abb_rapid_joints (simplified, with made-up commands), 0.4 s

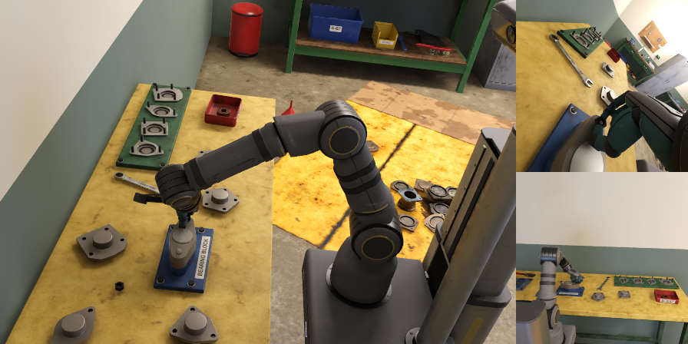R joints 3 21 14 98 -41 81 127, 458 -49 66, 0 -3 -100, -21 -98 3, 4, tips 15 28 90, 15 51 91, 5 37 53. Torso joints 469. Base. Camera 350 812 836, -3 -81 -58, -99 -4 11
MoveAbsJ [3.0,21.2,13.8,98.3,-40.6,81.2,126.6], v10, fine, tool0;
g_MoveTo 3.8;
Set_thumb [14.7,27.7,89.7];
Set_index [15.0,50.9,91.1];
Set_middle [5.3,37.4,53.0];
Set_torso [468.7];
Set_base [0.0,0.0,0.0];

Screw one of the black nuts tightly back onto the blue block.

MoveAbsJ [2.3,38.2,6.7,71.9,-20.0,106.0,156.4], v300, fine, tool0;
g_MoveTo 0.0;
Set_thumb [16.7,41.7,82.5];
Set_index [18.4,35.7,82.1];
Set_middle [5.3,37.5,52.9];
Set_base [0.1,0.1,0.0];
